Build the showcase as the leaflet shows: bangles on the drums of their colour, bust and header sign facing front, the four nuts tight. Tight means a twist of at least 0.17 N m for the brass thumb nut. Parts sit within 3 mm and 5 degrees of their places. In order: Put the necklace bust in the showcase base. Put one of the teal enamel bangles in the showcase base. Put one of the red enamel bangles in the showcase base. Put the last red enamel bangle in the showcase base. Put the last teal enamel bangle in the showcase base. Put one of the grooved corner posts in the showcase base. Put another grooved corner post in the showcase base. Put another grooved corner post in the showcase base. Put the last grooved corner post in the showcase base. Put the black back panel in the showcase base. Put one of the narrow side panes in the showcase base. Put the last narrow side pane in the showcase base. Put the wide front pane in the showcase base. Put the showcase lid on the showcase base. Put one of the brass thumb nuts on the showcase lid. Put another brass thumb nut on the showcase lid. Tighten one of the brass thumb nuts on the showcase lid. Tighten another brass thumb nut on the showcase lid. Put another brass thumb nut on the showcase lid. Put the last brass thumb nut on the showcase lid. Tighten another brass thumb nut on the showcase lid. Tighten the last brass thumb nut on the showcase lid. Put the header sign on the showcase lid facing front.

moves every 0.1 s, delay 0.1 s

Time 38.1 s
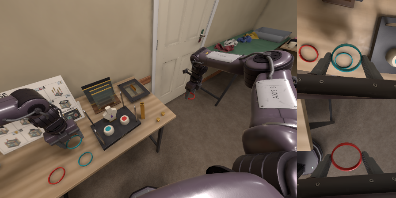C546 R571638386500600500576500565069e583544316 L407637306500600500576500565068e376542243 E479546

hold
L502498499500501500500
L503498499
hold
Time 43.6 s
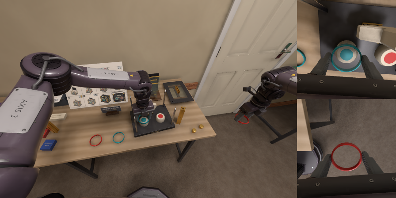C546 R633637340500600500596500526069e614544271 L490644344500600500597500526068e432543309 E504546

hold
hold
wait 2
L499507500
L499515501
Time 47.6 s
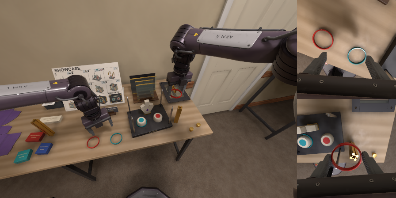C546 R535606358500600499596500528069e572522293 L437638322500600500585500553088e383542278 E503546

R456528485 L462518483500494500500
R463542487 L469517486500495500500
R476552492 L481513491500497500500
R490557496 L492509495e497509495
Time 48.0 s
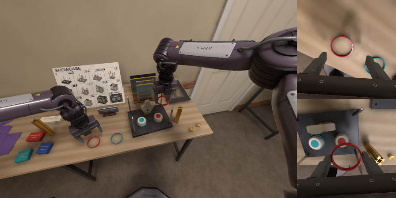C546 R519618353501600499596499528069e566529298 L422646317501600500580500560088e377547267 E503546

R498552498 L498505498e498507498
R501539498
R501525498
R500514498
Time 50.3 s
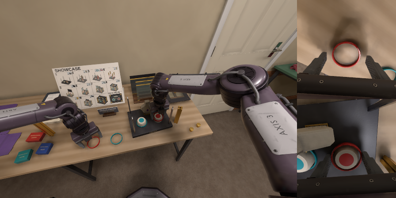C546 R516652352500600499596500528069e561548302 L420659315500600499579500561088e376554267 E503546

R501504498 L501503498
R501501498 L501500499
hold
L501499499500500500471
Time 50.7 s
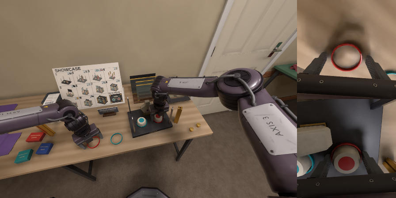C546 R516655352500600500596500528069e561550302 L420661315500600500579500562088e376554268 E503546

hold
L501499499
hold
hold
hold
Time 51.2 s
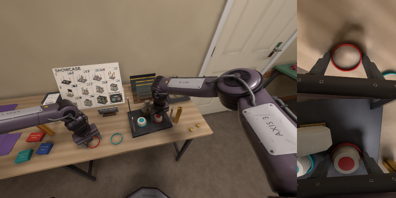C546 R516655352500600500596500528069e561550302 L420661315500600500579500562069e376554268 E503546

hold
hold
R501499499500501500510
R501499499500501500508
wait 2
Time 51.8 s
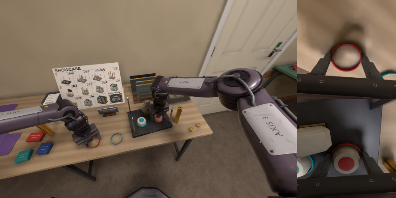C546 R516655352500600499596500527073e560550302 L420661315500600500579500562069e376554268 E503546

hold
hold
R501494499 L501494499
R501483499 L502482500
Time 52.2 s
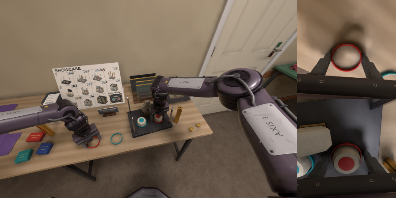C546 R516655352500600499596500527077e560550302 L420661315500600500579500562069e376554268 E503546

R504469500 L505468504500501500500
R510455503501502500500 L511456510
R517451507500505500471 L518450517500502501500
R523458512500508500500 L523451522499504501500e515480525
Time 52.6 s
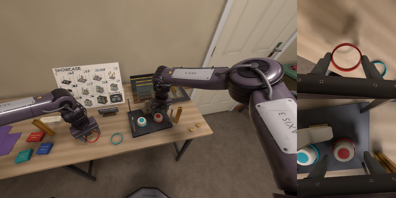C546 R518640353500600500597500525077e564543302 L423646319501600501579499561069e376552267 E503546

R525470513500508500500 L524459523499504500500e519475527
R522481511500506500500 L520469520500502500500e518477522
R516489507500505500500 L514480514500501500500e515480516
R512493504500504500500 L509487509500501500500e512486512
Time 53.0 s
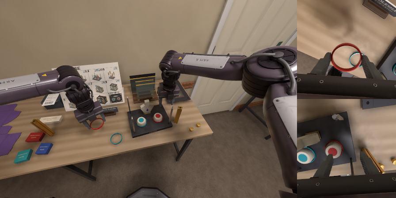C546 R527628358500600500599500515053e568536299 L432630328500600500582500557069e382542276 E503546

R516492504500505500500 L510487509501502500500e512489512
R527488504500509500500 L517483513500503500500e516488516
R539483500500513500500 L528478519500503500500e527478522
R549479491500516500500 L540474523500504500500e536476527
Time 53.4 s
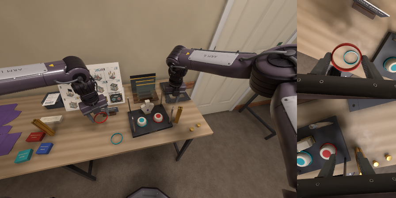C546 R537623361500600500600500504048e573534298 L439623334500600500584500554069e388536281 E503546

R552476482500517500500e538482481 L549473523501506500500e544476528
R547477475500516500500e538482476 L555478520500507500500e550478527
R537481473500513500500e533489478 L557483516500506500500e552485526
R527486478500510500500e524492482 L559489513501506500500e552493524
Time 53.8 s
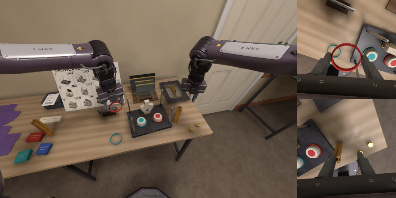C546 R556614353500600500598500479048e588527289 L459613344500600499588501547069e405525292 E503546

R517490485500507500500e512492488 L560494511501507499500e553499521
R509495490e504493494 L560497509500507499500e554502518
R504497494499502500500e499496498 L560501507500506500500e556506515
R502498497 L560507506501506500500e558510512
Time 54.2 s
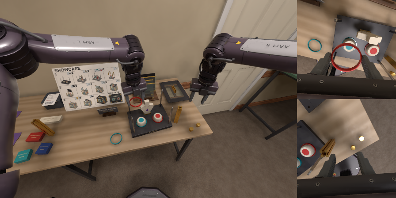C546 R564611347500600500596500471048e597524282 L486611349500600500593500538069e428523301 E503546

L557517505501506499500e556516509
L549530504500505499500
L537543503500504500500
L522551502501503500500
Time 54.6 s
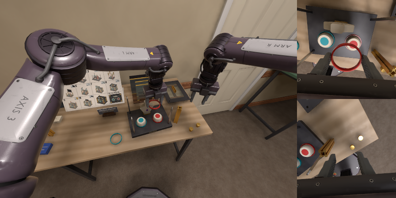C546 R564610347499600500595501470048e597523281 L510621351500600499595501530069e451529304 E503546

L510549501
L502540500
L499527499
L498516498
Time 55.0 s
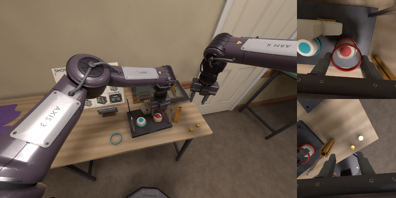C546 R564610347500600500595500470048e597523281 L515641351500600500596500528069e461542306 E503546

R499499498 L498507499
L498503498
hold
hold
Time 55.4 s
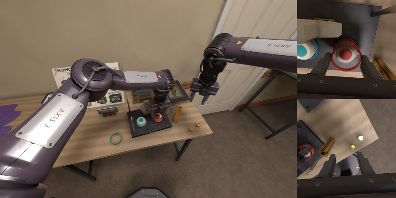C546 R564610347499600500595500470048e597523281 L515644351500600500596500528069e461545306 E503546

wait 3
R498499499 L497499499
R497499499 L496499499
hold
hold
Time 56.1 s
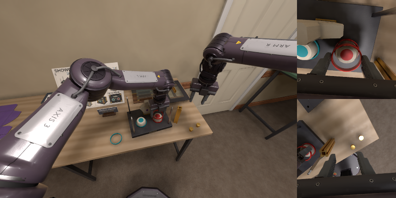C546 R563610347499600500595500470048e596523282 L514644351500600500596500528069e461545306 E503546

hold
L499505498
L499512498500500499500
L499515499
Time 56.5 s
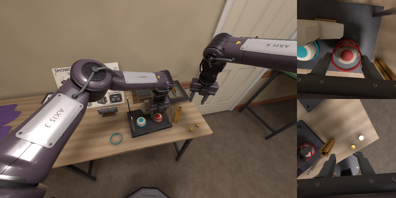C546 R563610347499600500595500470048e596523282 L514646351500600500596500528069e461546306 E503546

L499513499
L499510498
L498506499
R499499498
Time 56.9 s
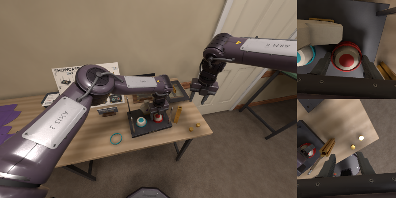C546 R563610347499600500595500470048e596523281 L514652351500600500596500528069e461550306 E503546

L499500498
hold
hold
L499499499500500500510
L499499499500500500508
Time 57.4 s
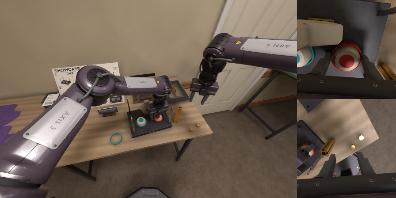C546 R563610347499600500595500470048e596523281 L514652351501600500596500528069e461550307 E503546

hold
hold
hold
hold
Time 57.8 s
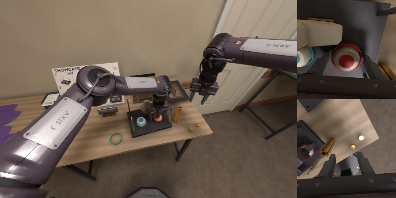C546 R563610347499600500595500470048e596523282 L515652351500600500596500528077e462551307 E503546

R497500499 L498497498
R489502500 L498487498
R480505501 L496475499
R470508502 L489462498
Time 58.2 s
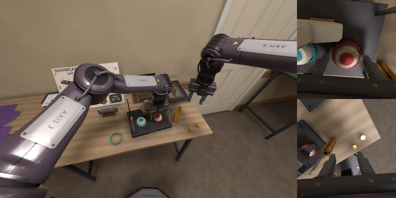C546 R560611347499600500595500470048e595523282 L514648351500600500596500528077e461549307 E503546

R463511503 L480453496500499500511
R468512502 L465457495500498500500
R477510501 L455469494500498500500
R487508500 L457482494
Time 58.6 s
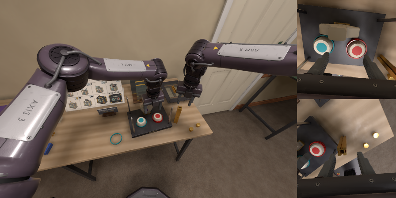C546 R547616349500600500595500470048e588526288 L503631350501600501595499530078e449537307 E503546

R494505499 L466492495499499500500
R499503499 L477497497
L484499497500499501500
L479500496500498501500
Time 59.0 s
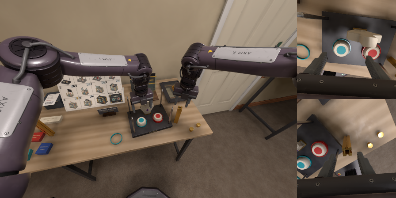C546 R545619349500600500595500470048e587527290 L490627349501600500595499531088e435533305 E503546

L468501493500498500500
L455505487500498500500e463498490
L448509481500498500500e457499486
L452513476500498500500
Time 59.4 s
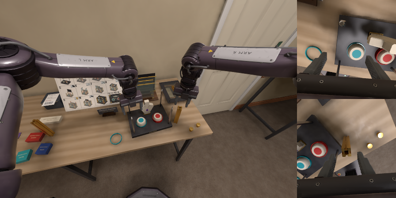C546 R545619349499600500595500470048e587527290 L475629345500600500594500534088e422532302 E503546

L461515473500498500500
L475514475500498500500
L486511481
L492509486
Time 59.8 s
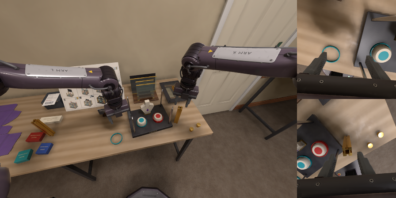C546 R545619349500600500595500470048e587527290 L460635335501600501593499537088e406534296 E503546

L493508486
L490513479500499500500
L486519472500498500500
L486521473
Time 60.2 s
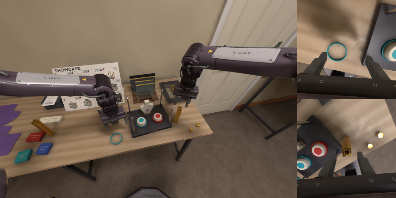C546 R545619349500600500595500470048e587527290 L455641327500600500593499538088e400537293 E503546

L489518479e490517495
L494513487e493516497
L498508494e496513499
L500503498500499500500
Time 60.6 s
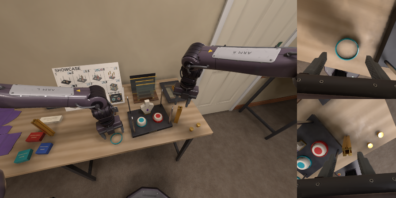C546 R545618349500600500595500470048e587527290 L452648320500600500592499538088e394542290 E503546

hold
hold
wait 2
L501500500
R502500499 L502500500
